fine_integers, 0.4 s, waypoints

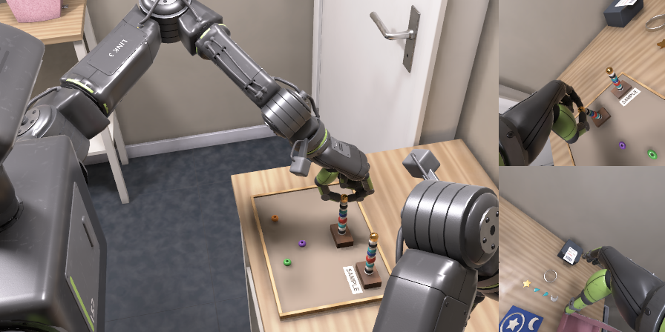R 573 -193 305, 0 0 -100, 100 0 0, 96, tips 15 -12 123, 21 106 124, 4 106 125, -13 107 122, -28 104 102. L 520 186 113, 0 1 -100, -98 19 0, 2, tips 17 -34 106, 18 -57 108, 6 -45 63, -10 -42 56, -22 -42 51. Base. Camera 271 -485 853, 9 73 -67, 98 -17 -5
57270,-19302,30476,-22205,-22209,28,9600,1496,-1195,12309,2111,10564,12424,395,10618,12530,-1254,10668,12163,-2815,10436,10223,51974,18577,11256,-19942,24225,89,197,1722,-3390,10616,1847,-5702,10754,623,-4471,6332,-1021,-4176,5630,-2172,-4202,5085,0,0,0

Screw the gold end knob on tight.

57306,-19422,30502,-22210,-22210,15,9600,1493,-1193,12310,2112,10562,12425,394,10616,12531,-1256,10666,12164,-2816,10434,10224,52171,18543,11256,-12819,28651,-17,0,1784,-4072,10304,1941,-5053,10457,624,-4475,6325,-1047,-4180,5619,-2107,-4137,5123,-27,-9,0
